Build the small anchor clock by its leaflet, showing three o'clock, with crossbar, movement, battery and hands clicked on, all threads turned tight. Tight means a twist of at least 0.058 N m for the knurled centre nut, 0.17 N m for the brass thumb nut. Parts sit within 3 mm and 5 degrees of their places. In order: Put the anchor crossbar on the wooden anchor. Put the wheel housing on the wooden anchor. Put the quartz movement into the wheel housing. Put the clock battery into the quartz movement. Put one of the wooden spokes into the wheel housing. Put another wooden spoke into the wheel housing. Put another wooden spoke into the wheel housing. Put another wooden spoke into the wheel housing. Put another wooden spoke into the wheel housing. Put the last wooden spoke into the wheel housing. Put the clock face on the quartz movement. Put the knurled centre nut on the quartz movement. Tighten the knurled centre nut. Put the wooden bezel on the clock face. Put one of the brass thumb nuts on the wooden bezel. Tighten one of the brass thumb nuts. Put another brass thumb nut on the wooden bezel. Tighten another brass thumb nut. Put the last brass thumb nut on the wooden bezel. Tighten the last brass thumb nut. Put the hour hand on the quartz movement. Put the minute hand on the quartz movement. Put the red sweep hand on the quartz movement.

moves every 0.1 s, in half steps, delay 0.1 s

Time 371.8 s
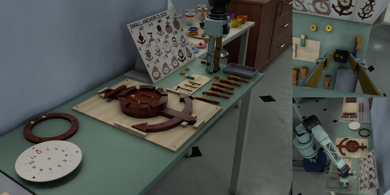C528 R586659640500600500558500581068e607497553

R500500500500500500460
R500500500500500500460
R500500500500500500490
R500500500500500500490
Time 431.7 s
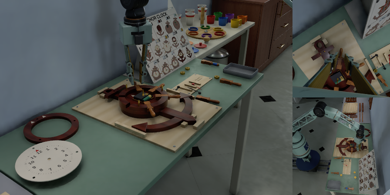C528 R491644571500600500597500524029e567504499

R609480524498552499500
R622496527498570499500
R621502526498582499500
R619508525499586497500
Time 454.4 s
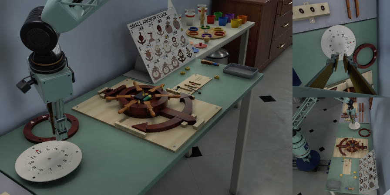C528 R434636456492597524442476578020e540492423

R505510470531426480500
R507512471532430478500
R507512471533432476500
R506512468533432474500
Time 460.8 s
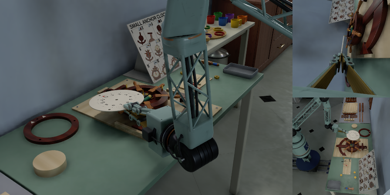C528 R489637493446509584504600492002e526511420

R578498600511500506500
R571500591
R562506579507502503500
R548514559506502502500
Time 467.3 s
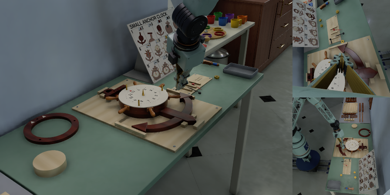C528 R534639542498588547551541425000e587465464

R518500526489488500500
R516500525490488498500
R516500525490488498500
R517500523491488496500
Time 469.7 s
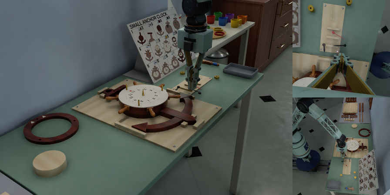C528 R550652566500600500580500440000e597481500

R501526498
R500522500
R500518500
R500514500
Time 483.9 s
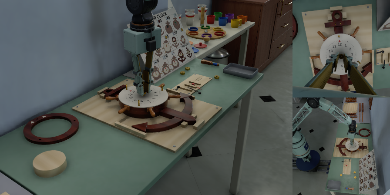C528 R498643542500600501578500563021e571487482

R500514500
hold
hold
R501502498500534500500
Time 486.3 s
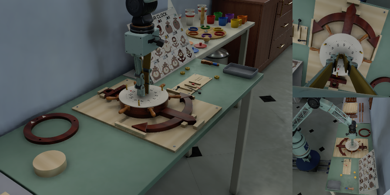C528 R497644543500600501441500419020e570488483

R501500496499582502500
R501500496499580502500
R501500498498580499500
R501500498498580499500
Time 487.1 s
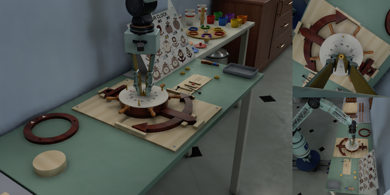C528 R498644542500600500405500530020e570488483

R499500497500580500500
R501500498499580502500
R500500500499580502500
R500500500499580502500
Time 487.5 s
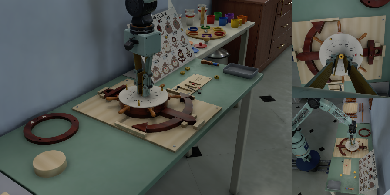C528 R498645542500600501440500580020e570488483

R498500499500580500500
R498500499500580500500
R500500500500580500500
R500500500499580502500
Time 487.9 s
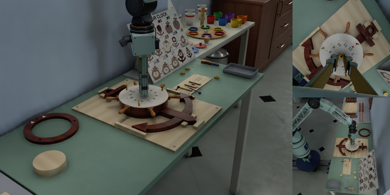C528 R498645542500600500497500600020e570488483

R500500500499570502500
R499500502500538500500
hold
hold
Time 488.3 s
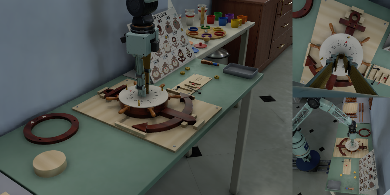C528 R498645542500600500543500590020e570488483

R500500500502502501510
R500500500500502500508
R500500500500500500500
hold
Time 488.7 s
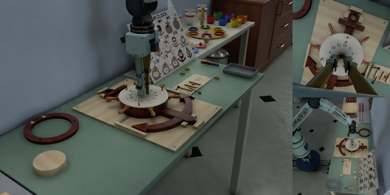C528 R498645542500600500545500589021e570488483

R498500499500498500500
R500500500500476500500
R500500500500444500500
R500498500500424500500
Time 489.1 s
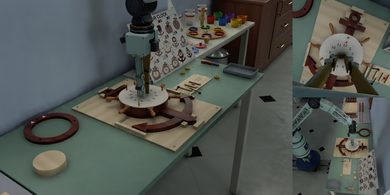C528 R497645542500600500538500593029e570488483

R500500500500420500500
R500500500500422500500
R500500500500422500500
R500500500500422500500
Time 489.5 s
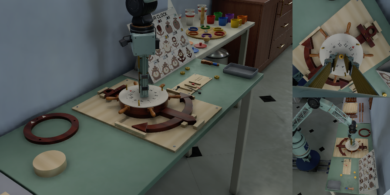C528 R497644542500600500480500598029e570488483

R500500500500422500500
R500500500500422500500
R500500500500420500500
R500500500500420500500
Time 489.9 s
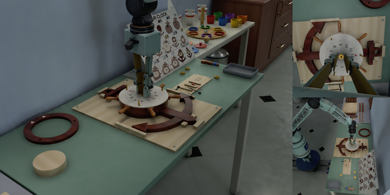C528 R497644542500600500428500569029e570488483

R500500500500422500500
R500500500500424500500
R502500501500422500500
R500500500500422500500
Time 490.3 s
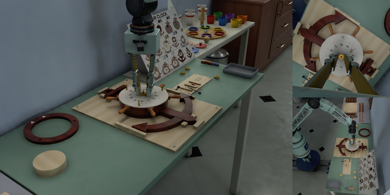C528 R497644542500600500401500516029e570488483

R500500500500422500500
R500500500501422498500
R500500500501422498500
R500500500500422500500
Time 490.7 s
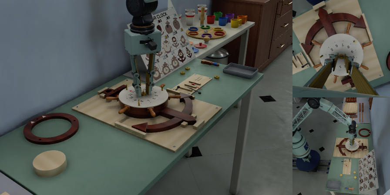C528 R498644542500600500410500457029e570488483

R500500500500422500500
R500500500500422500500
R500500500500422500500
R500500500500422500500
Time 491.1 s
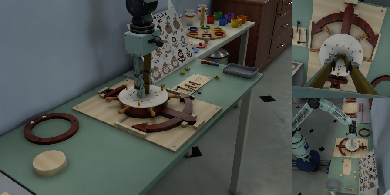C528 R497644542500600500450500413029e570488483

R500500500500420500500
R500500500500422500500
R500500500500422500500
R500500500500422500500
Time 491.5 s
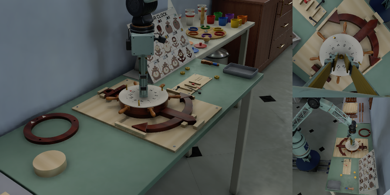C528 R498644542500600500508500400029e570488483

R500500500500422500500
R500500500500422500500
R500500500500422500500
R500500500500422500500
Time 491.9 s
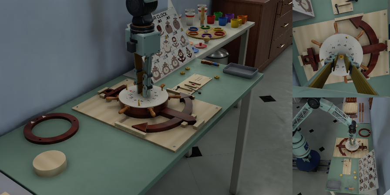C528 R497644542500600500563500423029e570488483

R500500500500422500500
R500500500500422500500
R500500500500426500488
R500500500500452500500
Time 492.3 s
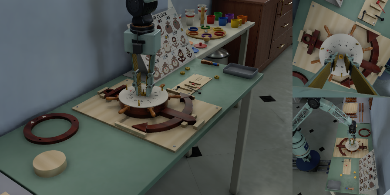C528 R497645542500600500596500472029e570488483

R500500500500482500500
hold
R500500500500506500500
R500500500500532500496
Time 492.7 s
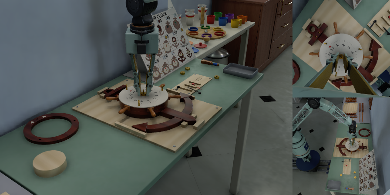C528 R497644542500600500600500494020e570488483

R500502500500562500500
R500502500500576500500
R500502500500578500500
R500502500500578500500
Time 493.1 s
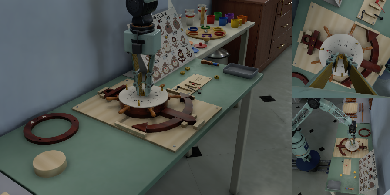C528 R497644542500600500590500456020e570488483

R500502500500578500500
R500502500500578500500
R500502500500578500500
R500502500500580500500
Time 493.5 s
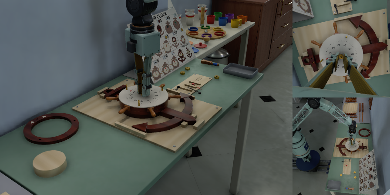C528 R497644542500600500549500413020e570488483

R500502500500578500500
R500502500500578500500
R500502500500578500500
R500502500500578500500
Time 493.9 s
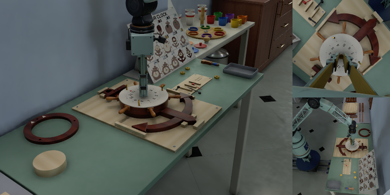C528 R497645542500600500491500400020e570488483

R500502500500578500500
R500502500500580500500
R500502500500578500500
R500502500500578500500
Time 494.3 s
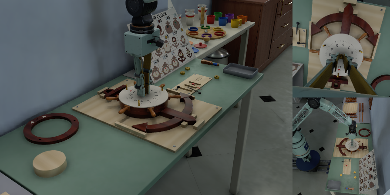C528 R497645542500600500436500423020e570488483

R500502500500578500500
R500502500500578500500
R500502500500578500500
R500502500500578500500
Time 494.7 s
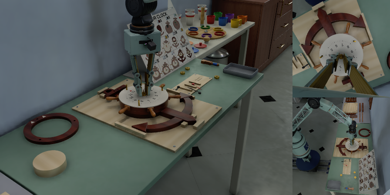C528 R497645542500600500404500473020e570488483

R500502500500578500500
R500502500500578500500
R500502500500578500500
R500502500500578500500
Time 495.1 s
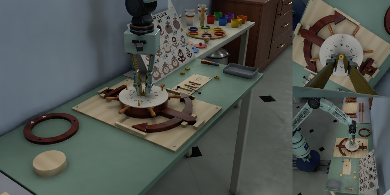C528 R497645542500600500405500532020e570488483

R500502500500578500500
R500502500500578500500
R500502500500580500500
R500502500500580500500
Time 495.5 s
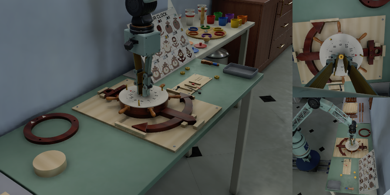C528 R497645542500600500440500580020e570488483

R500502500500578500500
R500502500500578500500
R500502500500578500500
R500502500500578500500
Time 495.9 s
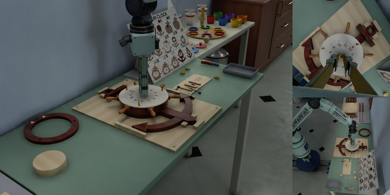C528 R497645542500600500497500600020e570488483

R500502500502570501500
R500500500502542501500
R500500500500514500500
hold
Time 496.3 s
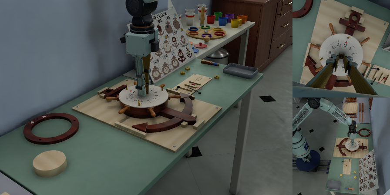C528 R497645542500600501544499590020e570488483

hold
R500500500500498500510
R500500500500500500509
hold
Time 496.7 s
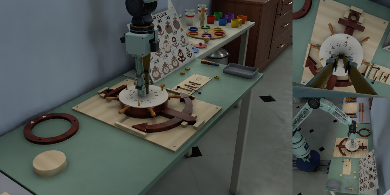C528 R497645542500600500544500590020e570488483

hold
R500500500500492500500
R500500500500462500500
R500500500500434500500
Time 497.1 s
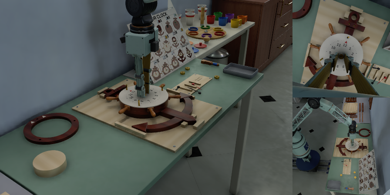C528 R497645542500600500542500591029e570488483

R500500500500422500500
R500500500500422500500
R500500500500422500500
R500500500500422500500
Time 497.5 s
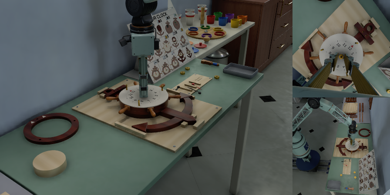C528 R497645542500600500489500599029e570488483

R500500500500420500500
R500500500500420500500
R500500500500422500500
R500500500500422500500
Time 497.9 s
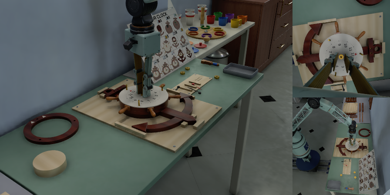C528 R497645542500600500434500575029e570488483

R500500500500422500500
R500500500500422500500
R500500500500422500500
R502500501500422500500
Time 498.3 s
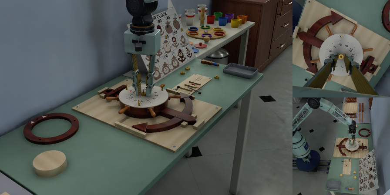C528 R497645542500600500403500525029e570488483

R502500501501422498500
R500500500501422498500
R499500497500422500500
R500500500500422500500
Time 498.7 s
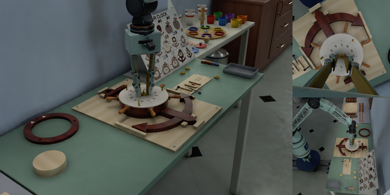C528 R497645542500600500406500465029e570488483

R500500500500422500500
R500500500500422500500
R500500500500422500500
R500500500500422500500
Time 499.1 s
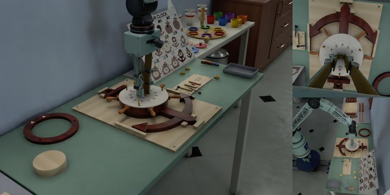C528 R498645542500600500442500418029e570488483

R500500500500422500500
R500500500500422500500
R500500500500420500500
R500500500501422498500
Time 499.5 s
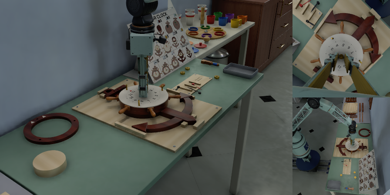C528 R497645542500600500499500400029e570488483

R500500500500422500500
R500500500500422500500
R502500501500422500500
R500500500500422500500
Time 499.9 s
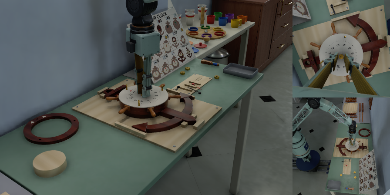C528 R498645542500600500556500417029e570488483

R500500500500422500500
R500500500500422500500
R500500500500422500500
R500500500500422500500
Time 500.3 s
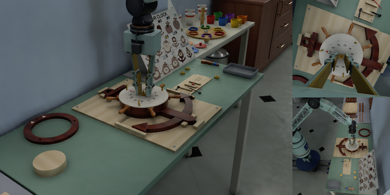C528 R498645542500600500593500464029e570488483

R500500500500422500500
R500500500500422500488
R500500500500446500500
R500500500500478500500
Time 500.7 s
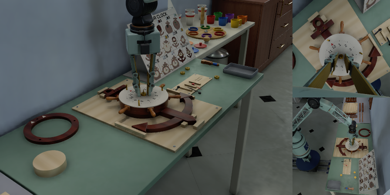C528 R498645542500600500597500523029e570488483

hold
R500500500500502500500
R500500500500526500500
R500502500500556500496
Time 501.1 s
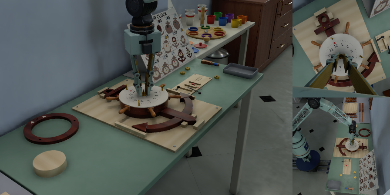C528 R498645542500600500595500532020e570488483

R500502500500574500500
R500502500500580500500
R500502500500578500500
R500502500500578500500
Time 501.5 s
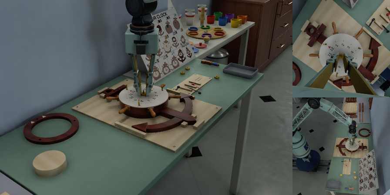C528 R498645542500600500598500482020e570488483

R500502500500578500500
R500502500500578500500
R500502500500578500500
R500502500500578500500
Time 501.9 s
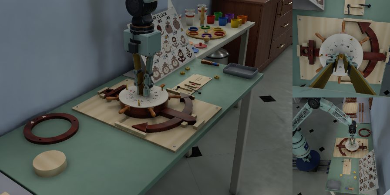C528 R497645542500600500571500429020e570488483

R500502500500578500500
R500502500500578500500
R500502500500578500500
R500502500500578500500
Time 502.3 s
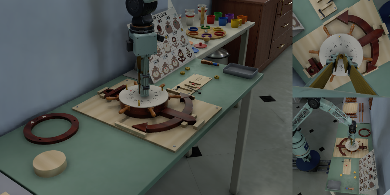C528 R497645542500600500518500402020e570488483

R500502500500580500500
R500502500500580500500
R501502498500578500500
R501502498500578500500
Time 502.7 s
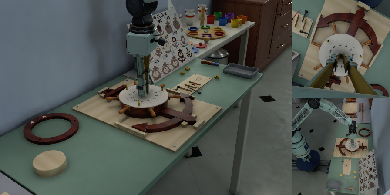C528 R497645542500600500459500409020e570488483

R500502500500578500500
R500502500500578500500
R500502500500578500500
R501502498500578500500
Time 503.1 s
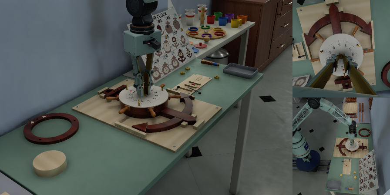C528 R497645542500600500414500448020e570488483

R501502498500578500500
R500502500500578500500
R500502500498578499500
R500502500499578502500
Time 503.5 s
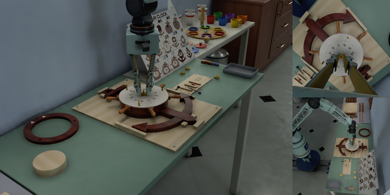C528 R498645542500600501400500506020e570488483

R501502498500578500500
R500500500500578500500
R500500500500578500500
R500500500499578502500
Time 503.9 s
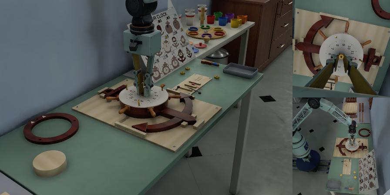C528 R498645542500600500421500561020e570488483

R500500500500578500500
R500500500500578500500
R500500500500578500500
R500500500499580502500
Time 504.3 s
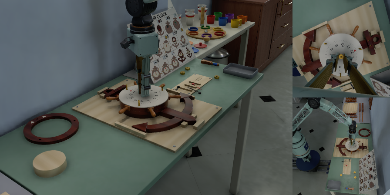C528 R498645542500600500470500595020e570488483

R500500500500580500500
R500500500500578500500
R500500500500564500500
R500500500500534500500
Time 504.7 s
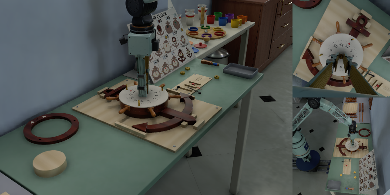C528 R498645542500600500530500595020e570488483

R500500500500510500500
hold
hold
R500500500500500500510
